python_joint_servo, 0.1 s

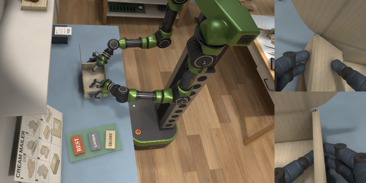R joints -3 -8 97 51 -53 54, 573 -127 28, 75 2 -66, 4 -100 1, 4, tips 0 -11 143, 12 10 145, -12 10 145. L joints -5 -10 101 68 -48 59, 561 84 69, 75 -19 -63, 5 -94 34, 35, tips 0 25 143, 12 -25 145, -12 -30 146. Torso joints 713. Base. Camera 587 846 1313, -21 -50 -84, -98 14 17
right.servo_j([-0.057, -0.135, 1.692, 0.889, -0.933, 0.942])
right.gripper.move(0.004)
right.move_thumb(0.000, -0.011, 0.143)
right.move_index(0.012, 0.010, 0.145)
right.move_middle(-0.012, 0.010, 0.145)
left.servo_j([-0.092, -0.183, 1.765, 1.187, -0.837, 1.038])
left.gripper.move(0.035)
left.move_thumb(0.000, 0.025, 0.143)
left.move_index(0.012, -0.025, 0.145)
left.move_middle(-0.012, -0.030, 0.146)
torso.move(0.713)
base.move(0.000, 0.000, 0.000)

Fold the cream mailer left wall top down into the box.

right.servo_j([-0.051, -0.139, 1.662, 0.943, -0.901, 0.861])
right.gripper.move(0.000)
right.move_thumb(0.000, 0.007, 0.133)
right.move_index(0.012, -0.004, 0.138)
right.move_middle(-0.012, -0.004, 0.138)
left.servo_j([-0.144, -0.177, 1.770, 1.019, -0.802, 1.105])
left.gripper.move(0.006)
left.move_thumb(0.000, 0.011, 0.139)
left.move_index(0.012, -0.012, 0.141)
left.move_middle(-0.012, -0.011, 0.142)
